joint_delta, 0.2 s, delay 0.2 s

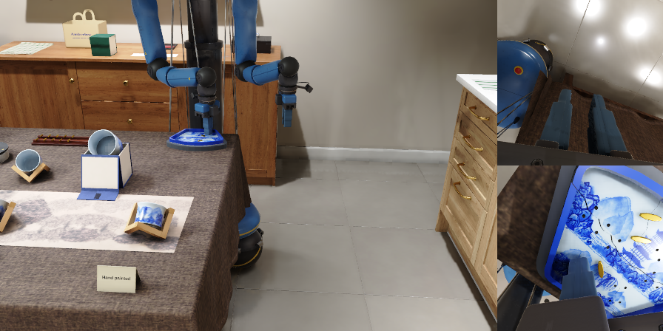R joints -49 8 94 0 -102 -6, 345 87 814, 0 0 -100, 82 -57 0, 0. L joints 36 -6 117 0 -111 -114, 330 399 857, 0 0 -100, 98 21 0, 22. Torso joints 699. Base. Camera 2149 398 1515, -90 -7 -42, -8 100 0

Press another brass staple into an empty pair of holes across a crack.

R514515531499456486500 L500501500500499500500
